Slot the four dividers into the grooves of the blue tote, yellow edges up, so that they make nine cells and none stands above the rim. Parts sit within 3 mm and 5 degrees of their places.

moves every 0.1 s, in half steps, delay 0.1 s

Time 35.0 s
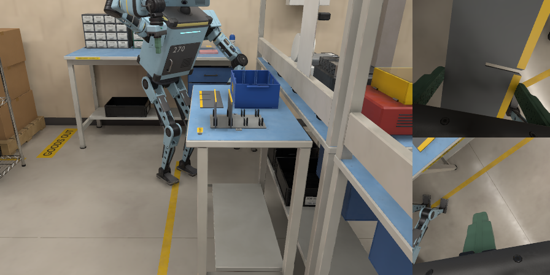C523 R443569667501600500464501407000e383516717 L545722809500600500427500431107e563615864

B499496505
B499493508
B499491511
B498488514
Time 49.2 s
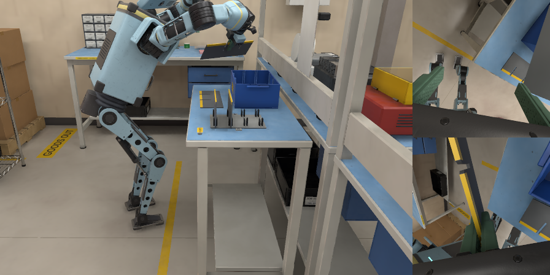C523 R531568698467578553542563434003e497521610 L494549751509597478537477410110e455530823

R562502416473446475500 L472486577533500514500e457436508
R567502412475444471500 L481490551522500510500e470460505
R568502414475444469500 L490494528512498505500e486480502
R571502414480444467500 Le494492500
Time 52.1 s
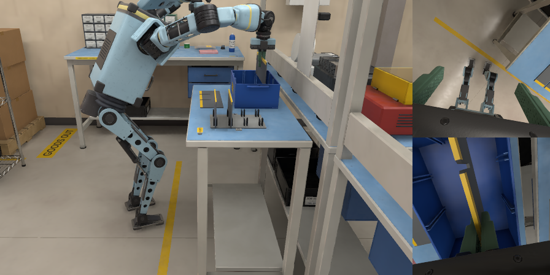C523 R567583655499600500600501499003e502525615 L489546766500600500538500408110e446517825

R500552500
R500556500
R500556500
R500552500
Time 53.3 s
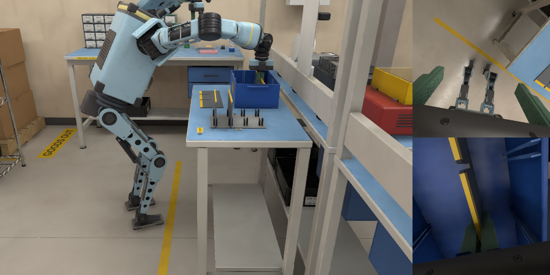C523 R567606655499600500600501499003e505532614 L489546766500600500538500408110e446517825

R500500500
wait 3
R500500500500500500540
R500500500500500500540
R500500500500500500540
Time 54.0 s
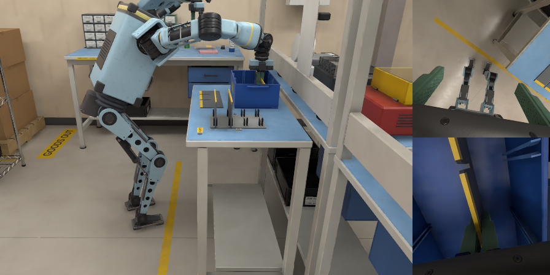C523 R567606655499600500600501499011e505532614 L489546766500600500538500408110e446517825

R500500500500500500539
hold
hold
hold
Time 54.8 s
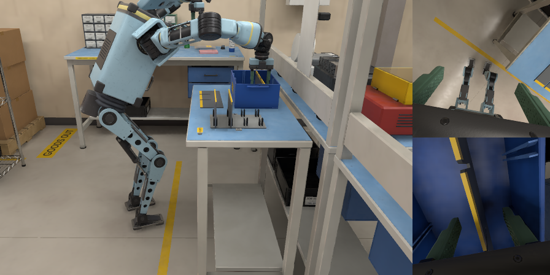C523 R567604655499600500600501499064e504532614 L489546766500600500538500408110e446517825

R490416501
R479414503
R453432510
R425456518
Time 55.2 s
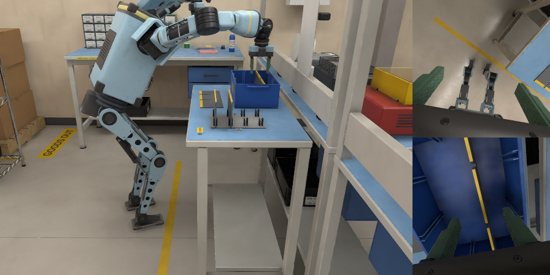C523 R565588655499600500600501499064e501526613 L489546766500600500538500408110e446517825

R406478521500498500500
R399492519
R396502521
R395504523
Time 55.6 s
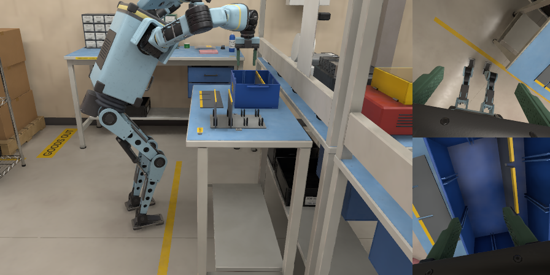C523 R547581659500600500600500500064e493525604 L489546766500600500538500408110e446517825

R396502521500498503500
R395502523
R398506523e482522476
R402514522501498502500
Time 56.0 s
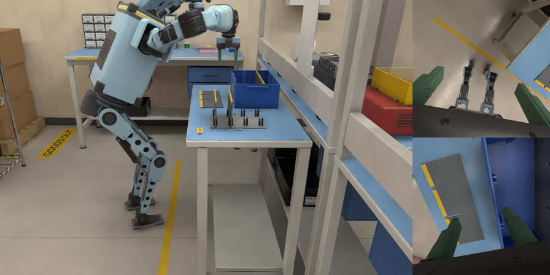C523 R524581664500600500600500501064e487528597 L489546766500600500538500408110e446517825

R422534517
R445556513
R470572508
R489578502
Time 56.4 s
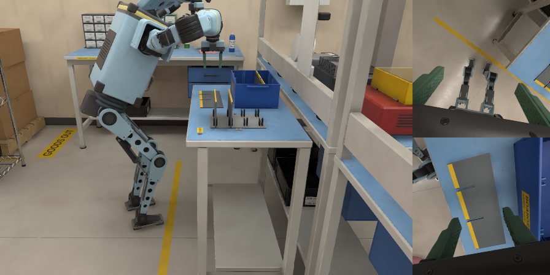C523 R508588667500600500600500502064e485533594 L488546766500600500538500408110e446517825

R497580500
R500578500
R501578502
R500574500
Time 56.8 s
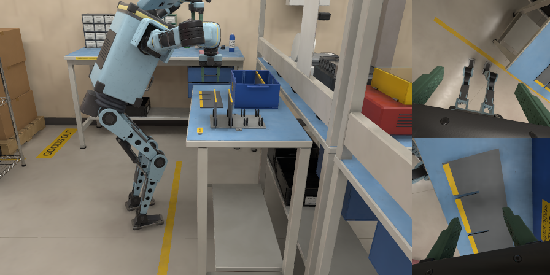C523 R506605667499600500600501502064e487537594 L489546766500600500538500408110e446517825

R500558500
R500540500
R500520500
R500506500
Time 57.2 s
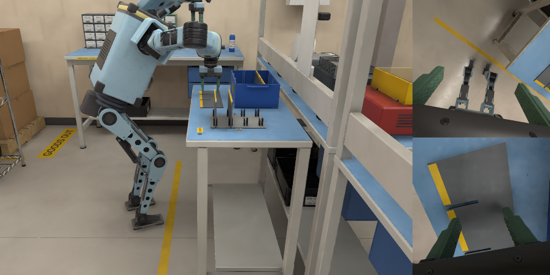C523 R506617668499600500600501502064e490539596 L489546766500600500538500408110e446517825

hold
hold
R500500500500500500540
R500500500500500500540
R500500500500500500540
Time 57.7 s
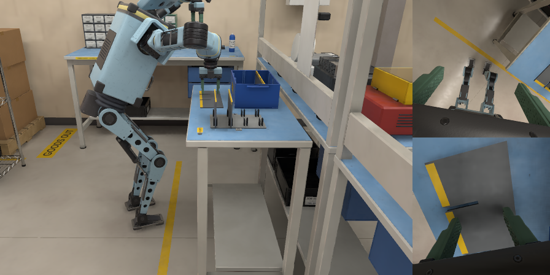C523 R506619668499600500600501502070e490539596 L489546766500600500538500408110e446517825

hold
hold
hold
R503500500
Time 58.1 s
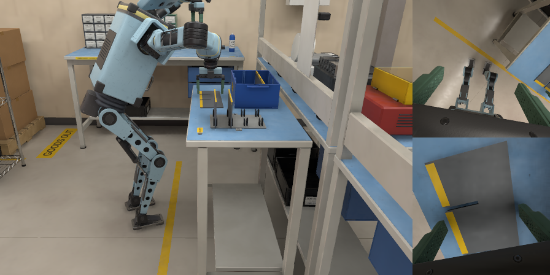C523 R506619668499600500600501502110e490539596 L489546766500600500538500408110e446517825

R504504502501500504500
R504506502499500508500e509502508
R504508502499500508500
R503508500499500508500
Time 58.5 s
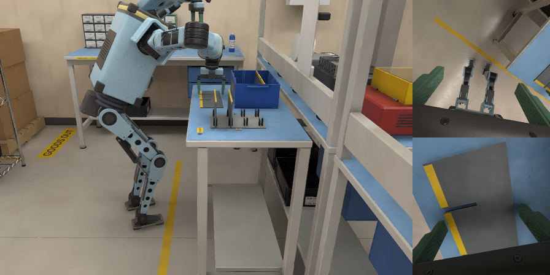C523 R507619668496600500600504502110e491539597 L489546766500600500538500408110e446517825

R502508499
R499506498
R496504501
R493502501
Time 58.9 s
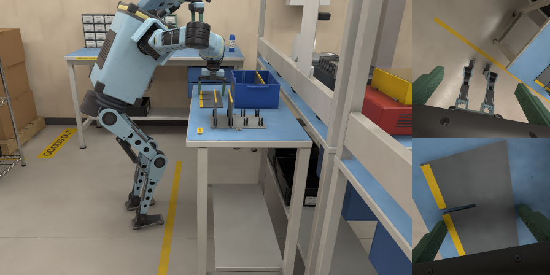C523 R507621668493600500600507502110e492539598 L489546766500600500538500408110e446517825

R492502499
R492502499500498500500
R493504501500498497500
R496504501501500492500
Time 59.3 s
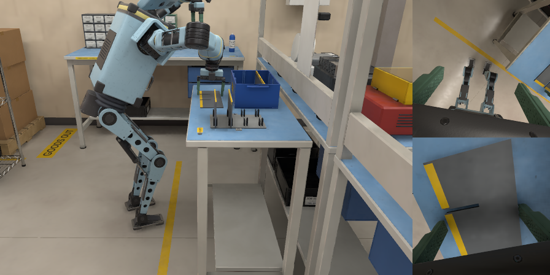C523 R506621668494600500600506502110e492539597 L489546766500600500538500408110e446517825

R497506500501500492500
R500504500500500494500
R500502500500500497500
R500502500
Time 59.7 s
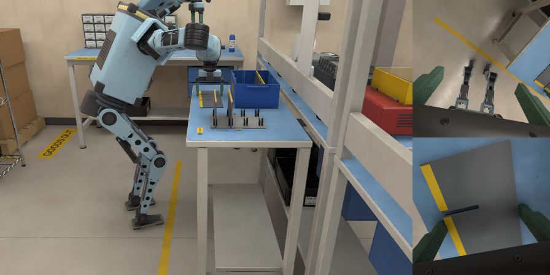C523 R505622668499600500600501502110e491540597 L489546766500600500538500408110e446517825

hold
hold
R500502500500500500474 L500500500500500500460
L500500500500500500460
L500500500500500500460
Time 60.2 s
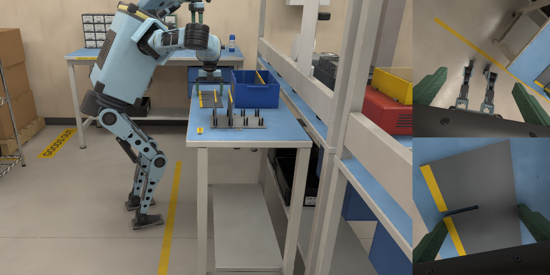C523 R505622668499600500600501502107e491540597 L489546766500600500538500408093e446517825

L500500500500500500460
L500500500500500500470
hold
hold
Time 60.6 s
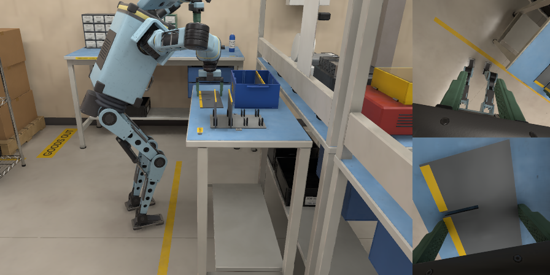C523 R505622668499600500600501502107e491540597 L488546766500600500538500408042e446517825

hold
R500496500
R500486500
R500466500
R500442500
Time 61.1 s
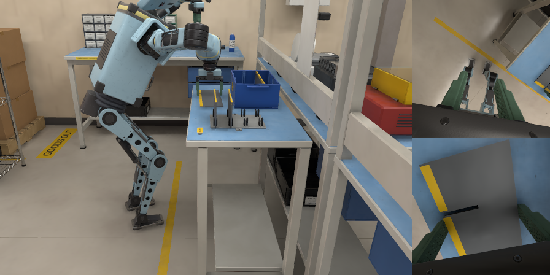C523 R505620668499600501600501502107e491540596 L489546766500600500538500408042e446517825

R500422500
R500414500
R500412500
R498412501
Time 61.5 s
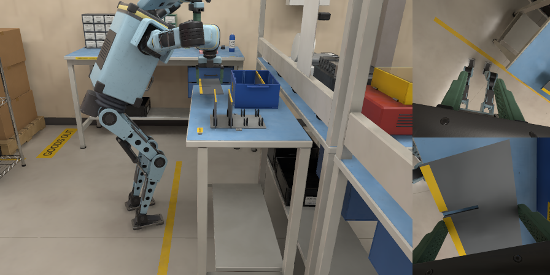C523 R505606668500600501600500502107e487538594 L488546766500600500538500408042e446517825

R500412503500502500500
R501414507500506503500e496464511
R503422519501514510500e507454523
R507444539501528520500
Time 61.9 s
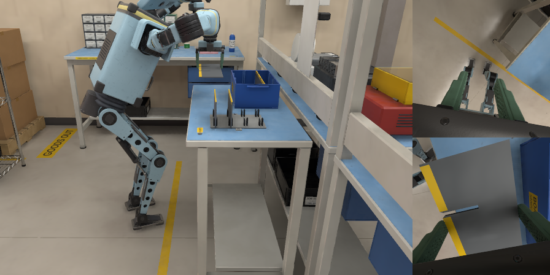C523 R505584669498600501600502499107e484531594 L488546766500600500538500408042e446517825

R513464555504540526500
R516478561505544527500
R514484562508544527500
R514488562512544526500
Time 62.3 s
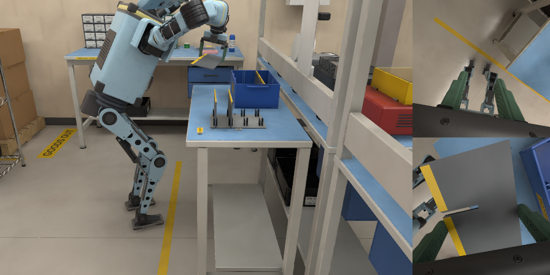C523 R508577680480598506593521471107e489519604 L489546766500600500538500408042e446517825

R515488563514544525500 L502500496497500500500
R517488565515544524500 L504502486492500497500
R518488566518544524500 L509502471481502493500
R520488565520544523500 L515502450468502488500
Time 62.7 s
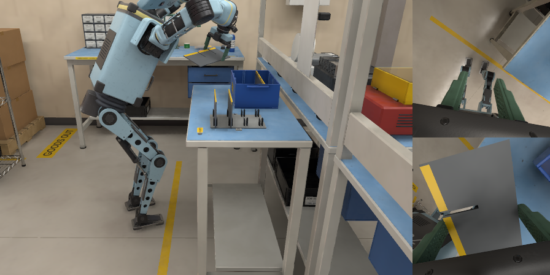C523 R511574694467591524573541446107e495516612 L489546764502600496538495408042e446517825

R520486565523546520500 L520504429456500483500
R521486567523546517500 L526504414445500476500
R521486564524542516500 L528504404441500475500e505552524
R519488555522536513500e509522495 L529508403442500476500
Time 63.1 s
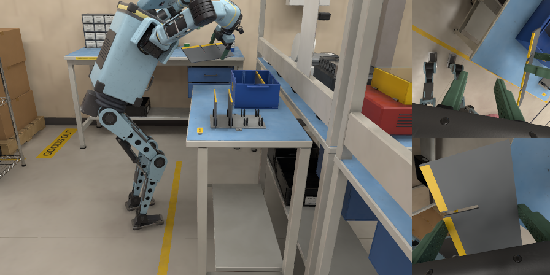C523 R515571708466580549545560434107e497517614 L494547748516591463534459415042e448525829

R517490544518530508500e509528489 L530514407448500479500
R511494528512520505500 L527524421464500486500
R506496516508512503500 L520532438479500491500
R502498506 L514530458490500495500
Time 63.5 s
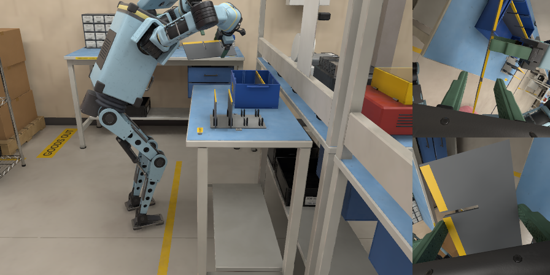C523 R518569717472572564528570434107e499521614 L500551730526573437528431433042e451536830

L509522476
L505510490
hold
R500500500
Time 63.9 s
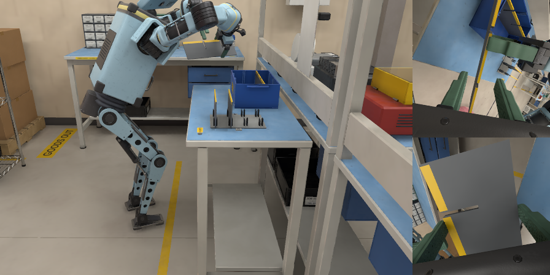C523 R519569717473571565527570434107e499522613 L501555725527571435527429435042e454539828

hold
L500504497
L502512490
L504522480
L511534470499500498500
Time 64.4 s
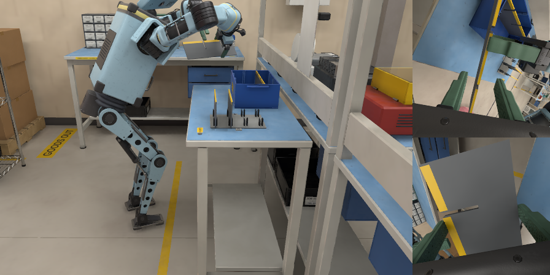C523 R519569717473571565527570434107e499522613 L502556724527571435527429435042e455539827

L514542461
L516544460
L517538464
L513532473
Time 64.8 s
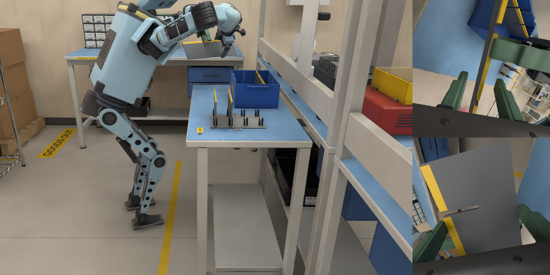C523 R519569717473571565527570434107e499522613 L505565716528570434526429435042e459543822

L508520482
L503508492
hold
hold
